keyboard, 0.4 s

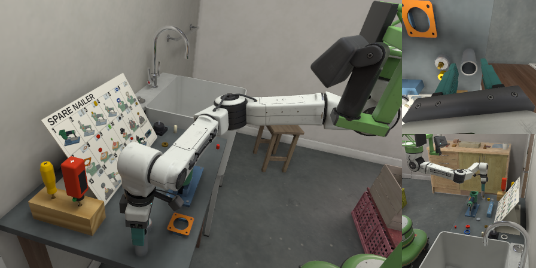R -90 573 430, 0 100 0, -2 0 -100, 48. Base. Camera 657, 6 52 85, 99 -11 0

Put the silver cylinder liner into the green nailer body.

> x25
